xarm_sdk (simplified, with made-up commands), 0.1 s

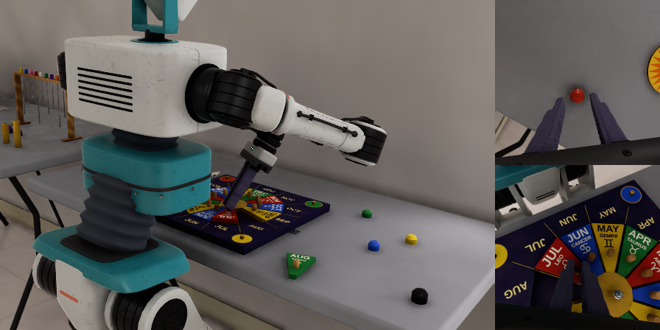R 292 -35 51, -45 27 -85, 58 81 -5, 12. L 537 523 52, 0 0 -100, -76 -65 0, 42. Base. Camera -773 -906 573, 76 58 -29, 62 -79 4
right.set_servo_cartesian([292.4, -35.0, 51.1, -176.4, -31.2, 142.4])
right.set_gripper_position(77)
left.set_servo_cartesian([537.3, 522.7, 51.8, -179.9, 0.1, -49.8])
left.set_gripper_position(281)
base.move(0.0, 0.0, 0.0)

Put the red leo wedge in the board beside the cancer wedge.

right.set_servo_cartesian([292.0, -36.2, 45.3, -179.6, -30.1, 144.0])
right.set_gripper_position(170)
left.set_servo_cartesian([537.5, 522.6, 51.7, -180.0, 0.1, -49.8])
base.move(-0.1, 0.0, 0.0)
